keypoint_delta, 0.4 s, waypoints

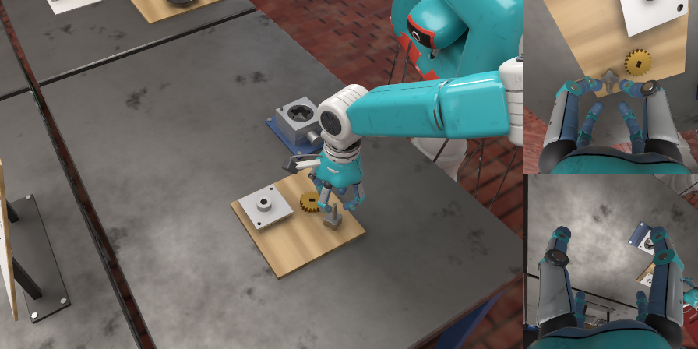R -58 466 952, 0 100 0, 21 0 -98, 126, tips 0 -73 123, 72 0 123, 0 72 123, -72 0 123. L 110 708 540, 0 100 -1, -81 0 59, 36, tips 0 24 123, 25 0 123, 0 -25 123, -25 0 123. Camera 800, -3 76 65, 100 4 0

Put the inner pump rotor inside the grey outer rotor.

R500500500 L501530499514500490486500511t500491500i491500500m500510500r509500500
